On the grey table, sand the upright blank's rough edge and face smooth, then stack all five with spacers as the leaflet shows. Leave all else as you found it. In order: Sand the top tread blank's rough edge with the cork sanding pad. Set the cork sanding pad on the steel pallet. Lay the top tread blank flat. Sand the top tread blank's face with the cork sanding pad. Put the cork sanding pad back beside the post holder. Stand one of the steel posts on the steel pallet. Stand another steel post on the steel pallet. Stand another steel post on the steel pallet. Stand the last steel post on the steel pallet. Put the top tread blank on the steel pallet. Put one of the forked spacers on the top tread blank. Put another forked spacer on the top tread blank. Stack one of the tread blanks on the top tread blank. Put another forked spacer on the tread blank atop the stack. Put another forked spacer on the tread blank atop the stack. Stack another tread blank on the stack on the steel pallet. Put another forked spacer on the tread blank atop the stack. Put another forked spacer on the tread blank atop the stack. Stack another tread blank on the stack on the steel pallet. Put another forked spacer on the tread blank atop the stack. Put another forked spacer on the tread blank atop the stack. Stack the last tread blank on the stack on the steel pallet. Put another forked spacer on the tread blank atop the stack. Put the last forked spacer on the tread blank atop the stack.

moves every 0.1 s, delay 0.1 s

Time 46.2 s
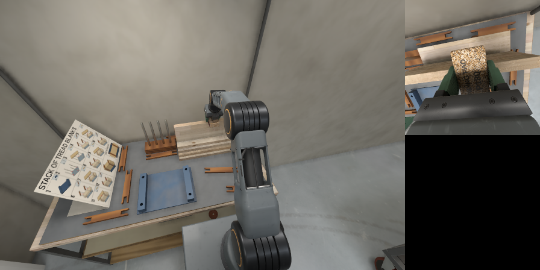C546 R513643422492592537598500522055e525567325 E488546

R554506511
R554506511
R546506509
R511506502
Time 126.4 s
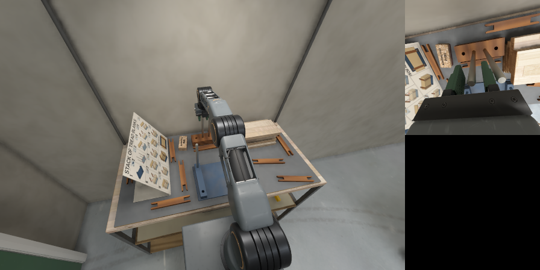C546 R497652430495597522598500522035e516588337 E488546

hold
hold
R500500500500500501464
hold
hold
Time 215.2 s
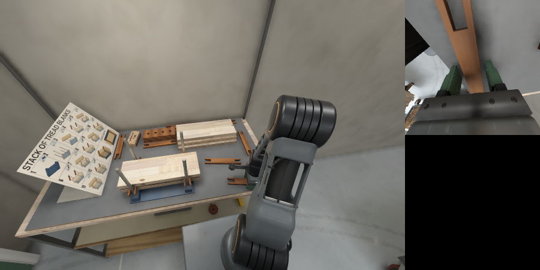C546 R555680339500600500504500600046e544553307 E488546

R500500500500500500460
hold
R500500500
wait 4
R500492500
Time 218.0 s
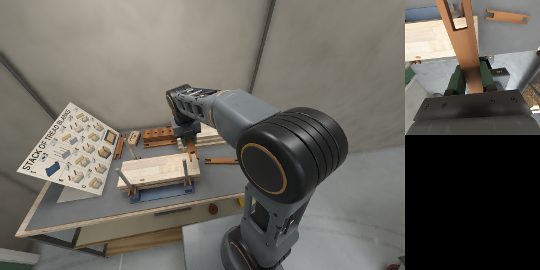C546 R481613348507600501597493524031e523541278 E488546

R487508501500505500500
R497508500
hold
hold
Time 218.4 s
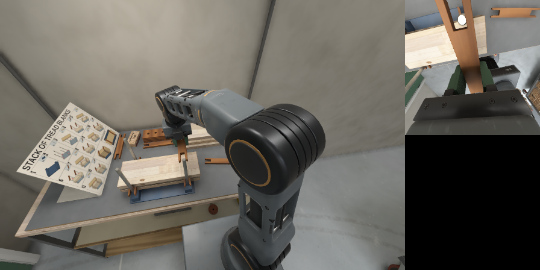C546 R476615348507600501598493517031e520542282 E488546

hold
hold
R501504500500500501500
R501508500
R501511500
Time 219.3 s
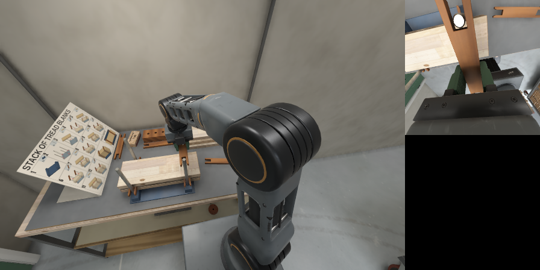C546 R476623348505600501598495517031e519543283 E488546

R500540500
R500545499
R500544499
R501541499
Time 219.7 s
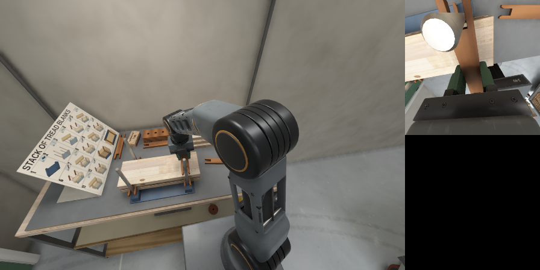C546 R476640348505600501598495517031e515545288 E488546

R501536500
R500526500
R500515500
R500506500
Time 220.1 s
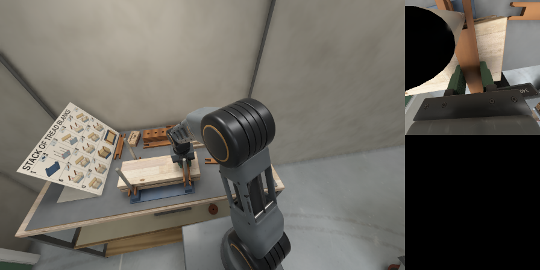C546 R476654348505600501598495517031e511548295 E488546

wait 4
R500500500500500500511
hold
hold
hold
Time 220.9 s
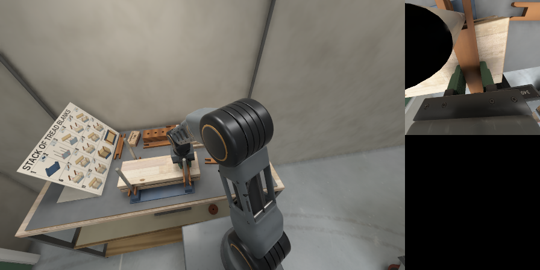C546 R476654348505600502598495517031e510549295 E488546

hold
hold
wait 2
R500493500
R500485500
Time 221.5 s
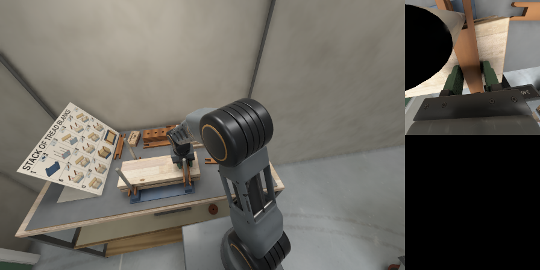C546 R476654348505600501598495517042e510549295 E488546

R501475500500498500500
R503470501500494500510
R507476502499486500500
R511487503499478500500
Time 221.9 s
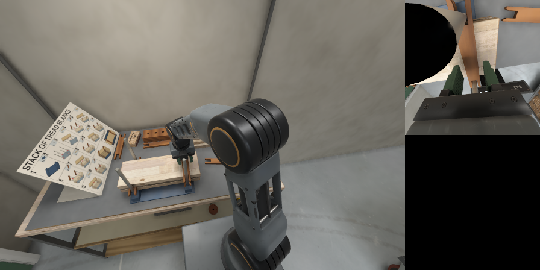C546 R477644348505600502597495524042e514546291 E488546

R516496506499473500500
R521500508499471501500
R527505510499471501500
R531511513499471500500
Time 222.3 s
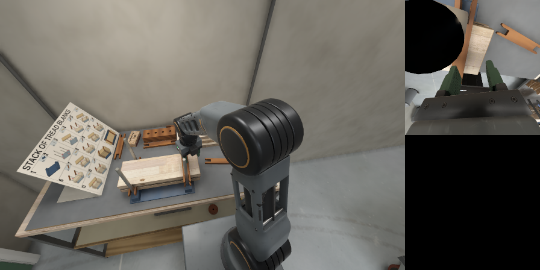C546 R485642351503600502580497559052e517545289 E488546

R536518516499472500500
R541523518499474500500
R543525519499476500500
R544526519500477501500
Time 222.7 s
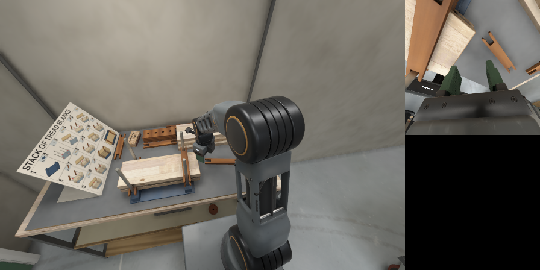C546 R501650358502600501551498586052e520546294 E488546

R543527519500477501500
R543527519500477500500
R541526518500477500500
R536524515500478500500
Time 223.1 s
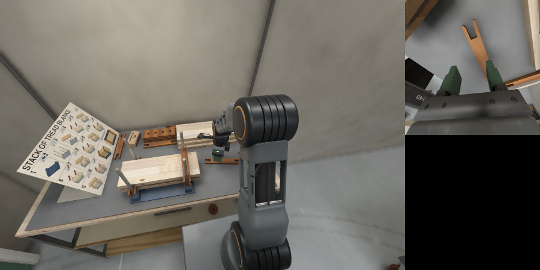C546 R519661366500600501520499598052e525551305 E488546

R523521510500485500500
R509518505500493500500
R502510501
hold
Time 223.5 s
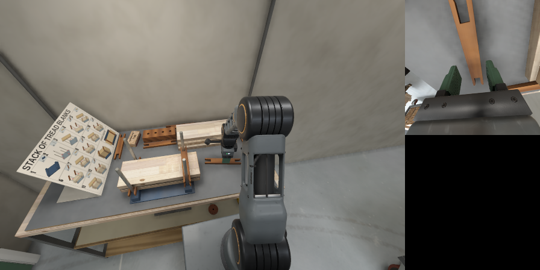C546 R527670369499600500501500600052e529556313 E488546

R500500500
hold
hold
hold
R499505501
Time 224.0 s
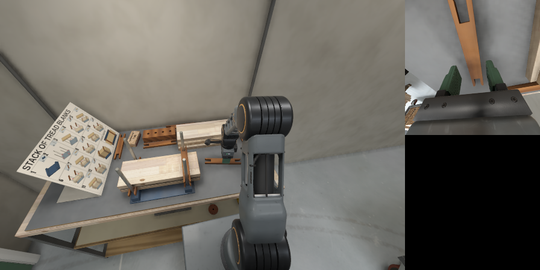C546 R527670369500600500501500600052e529556314 E488546

R499510501
R499516501499500499500
R499519501
R499518501
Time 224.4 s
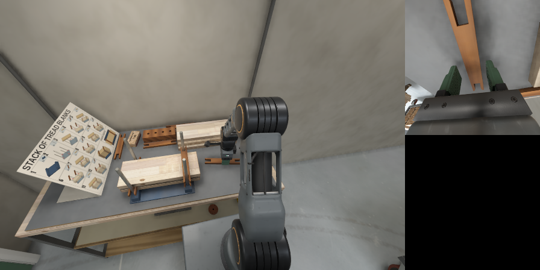C546 R527675370501600500501500600052e529558317 E488546

R500513500
R500506500
R500502500
hold
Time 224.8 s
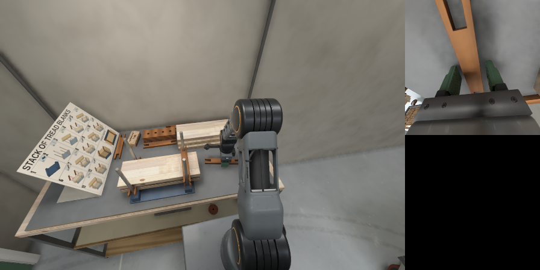C546 R527680370501600500501500600052e529562320 E488546

R500500500500500500460
R500500500500500500460
R500500500500500500460
hold
R500500500500500500460
R500500500500500500460
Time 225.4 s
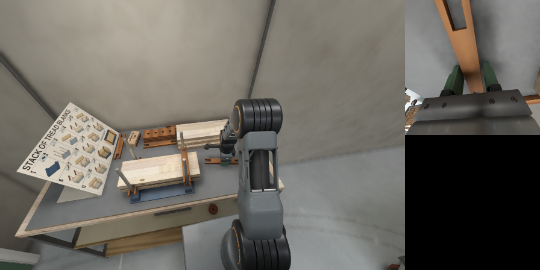C546 R527680370501600500501500600036e529562320 E488546

hold
hold
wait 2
R500492500
R500482501
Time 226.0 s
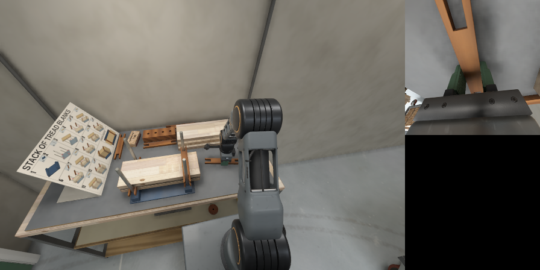C546 R527680370501600500501500600031e529562320 E488546

R497469504502503500500
R492458507504506500500
R485451505503511500500
R480449502501515501500
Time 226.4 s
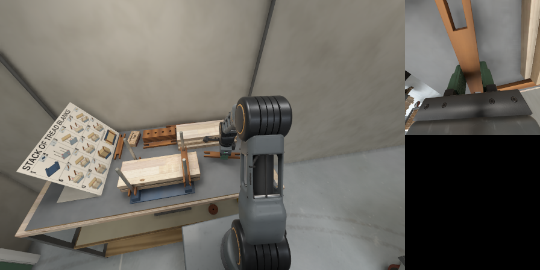C546 R524665372501600503507496600031e528556313 E488546

R476450500499519500500
R474451497497521500500
R472453495496522499500
R470453494496524499500
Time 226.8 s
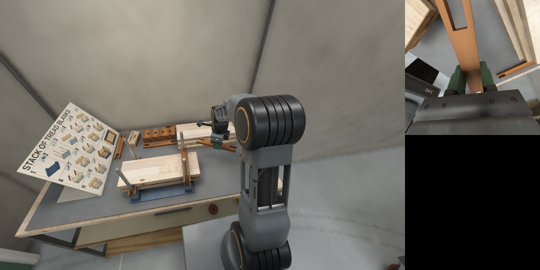C546 R514644371501600501535498594031e526549301 E488546

R468455493496525498500
R465456492496526498500
R463460490497527497500
R460463489497527496500
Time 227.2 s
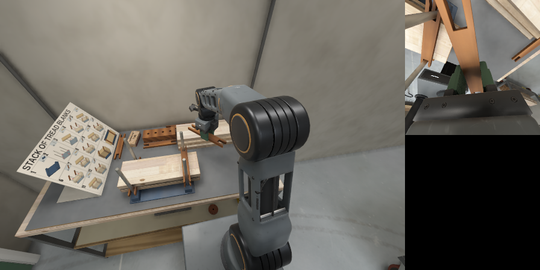C546 R500625367504600495567501575031e523546295 E488546

R457468487498525495500
R454474486499523495500
R451481484501521496500
R449488482502518497500
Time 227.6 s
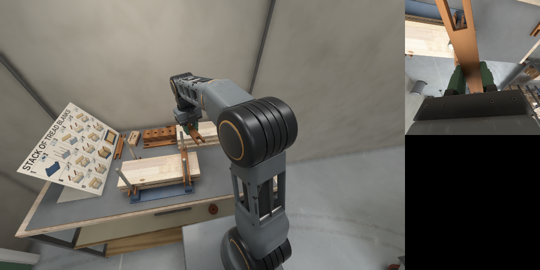C546 R482612362509599492589496546031e517546293 E488546

R447495481502513498500
R447499481503509499500
R447502481503507500500
R448503480503506500500
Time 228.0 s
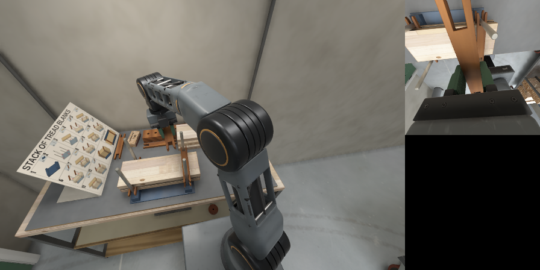C546 R460609353511599494595492529031e509548293 E488546

R449504480503504501500
R448505480503503501500
R447504480503503502500
R448504481503503502500
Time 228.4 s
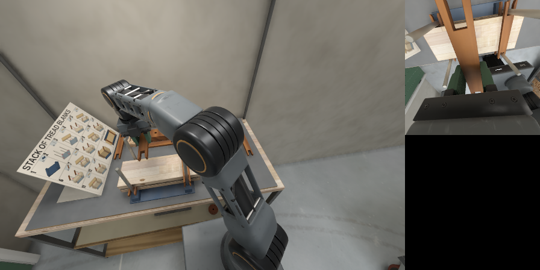C546 R438611345510599497597491523031e499552293 E488546

R452503483503503503500
R459503486502503503500
R473507491501502502500
R488511496
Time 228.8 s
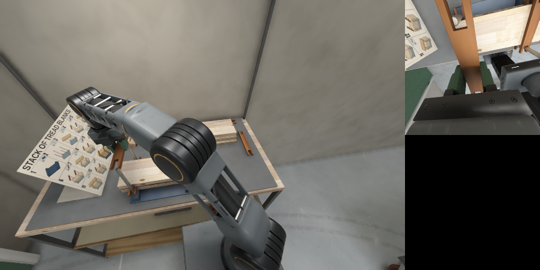C546 R419612338507600500598493518031e488559293 E488546

R497508499500500500500
hold
hold
R501500500
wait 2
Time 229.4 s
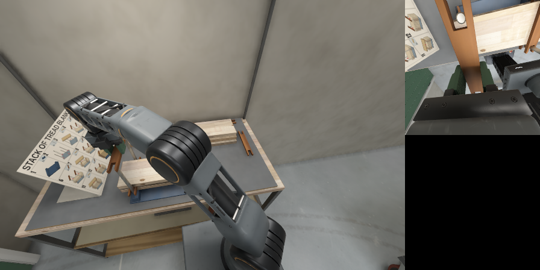C546 R417615337507600501598493517031e486561293 E488546

hold
R501504500
R501509500500500501500
R501514501
R501518500
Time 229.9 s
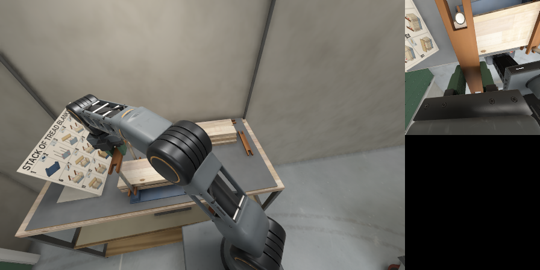C546 R417618337506600501598494517031e486560293 E488546

R501527500
R500536500
R500544500
R501549500
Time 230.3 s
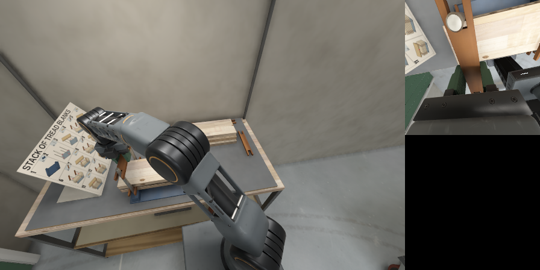C546 R417630337506600500598494517031e485562294 E488546

R501549500
R501546500
R501533500500500501500
R501519500
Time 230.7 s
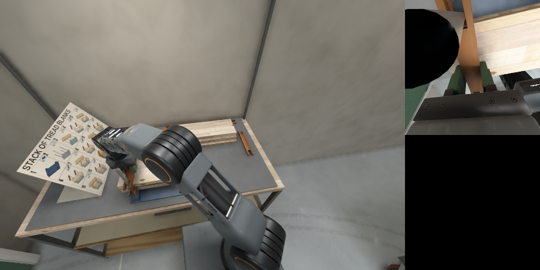C546 R418651337506600500598494517031e481566297 E488546

R501508500
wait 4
R500500500500500500511
hold
hold
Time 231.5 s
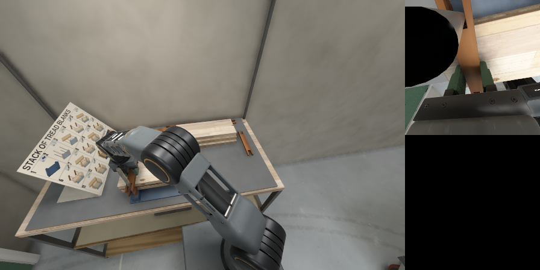C546 R418654338505600501598495518031e480568297 E488546

hold
hold
hold
hold
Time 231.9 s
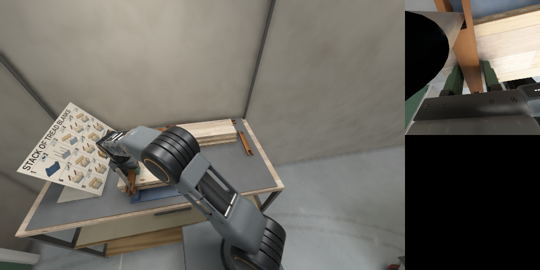C546 R418654338505600501598495517042e480568297 E488546

hold
R500492500
R500483500
R501471501
R504463503500499499472
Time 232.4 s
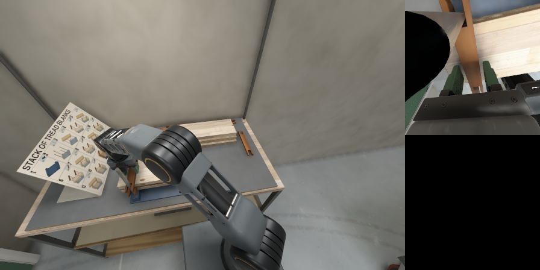C546 R418649338505600501598495517042e481567297 E488546

R513461512500495499500
R523467522500491500500
R533476530500488500500
R538484535501486499500
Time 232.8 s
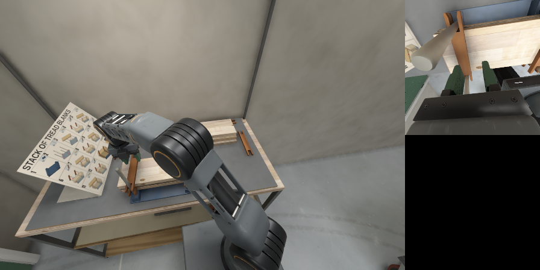C546 R424634344505600501596495526034e487561296 E488546

R539492537501484499500
R539497539501483499500
R540502539501482499500
R539505539502481499500
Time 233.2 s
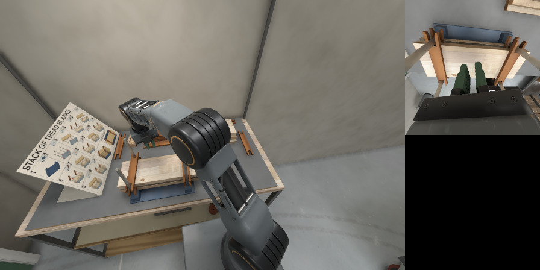C546 R441631360506600504587493548014e495558300 E488546

R538508539502481499500
R537510539502480499500
R537513539501480499500
R536515539501479499500
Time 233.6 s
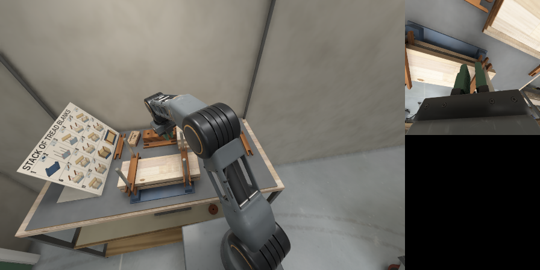C546 R457635376505600508570491571014e501558306 E488546

R535516540502479499500
R535517539502478499500
R535517539502478499500
R535518539502478499500
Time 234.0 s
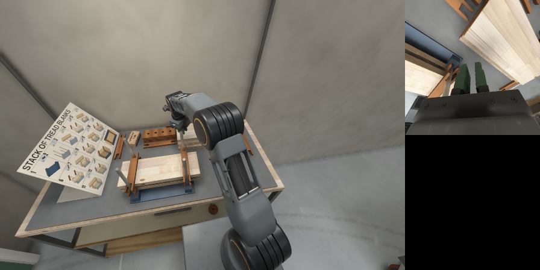C546 R472642393504599511544489589014e505563315 E488546

R534518539502477499500
R534518539502477499500
R535518539502477499500
R534518538502478499500
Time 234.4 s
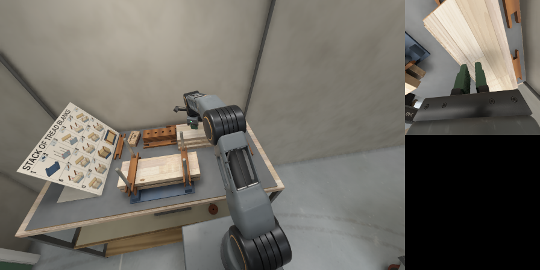C546 R487649410501599514512486598014e511572326 E488546

R531517534502480499500
R526517529501483500500
R516516518501489500500
R507515508
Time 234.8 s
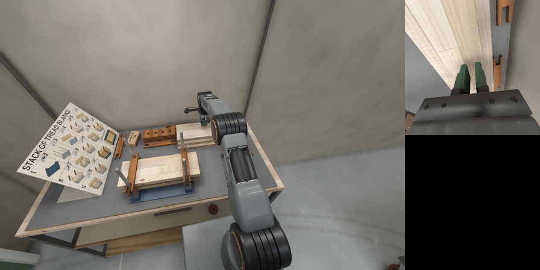C546 R500657423498599515485485598014e516584335 E488546

R500508501501499500500
hold
R500500500
hold
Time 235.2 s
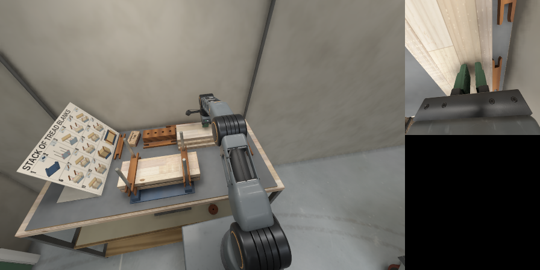C546 R500660424497599516483484597014e517587337 E488546

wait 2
R500501500
R500504500
R500505500
R500506500
R500506500
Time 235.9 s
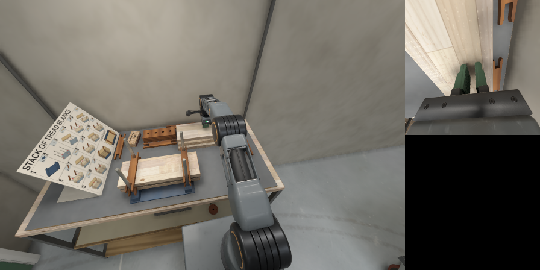C546 R500661424497599516483484597014e517588337 E488546

R500506500
R500507500
hold
R500507497
